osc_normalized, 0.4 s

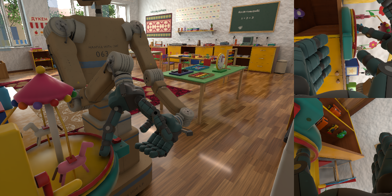R 659 -276 816, 59 -27 -76, 61 77 20, 156, tips 0 -96 180, 43 93 184, 14 93 184, -14 93 184, -43 93 184. L 571 -152 723, 0 -100 -1, -4 -1 100, 67, tips 0 48 180, 43 -44 184, 14 -44 184, -14 -44 184, -43 -44 184. Camera 1003 -554 1107, -68 65 -34, 69 72 -2

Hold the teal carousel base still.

[0.019, 0.029, -0.001, 0.000, 0.000, 0.000, -1.00, 0.000, 0.005, 0.007, 0.000, 0.000, 0.000, 0.000, 0.000, 0.000, 0.000, 0.000, 0.000, 0.000, 0.000, 0.000, 0.000, 0.000, 0.000, 0.000, 0.000, 0.000, 0.15, 0.000, 0.000, 0.000, 0.000, 0.000, 0.000, 0.000, 0.000, 0.000, 0.000, 0.000, 0.000, 0.000, 0.000, 0.000]
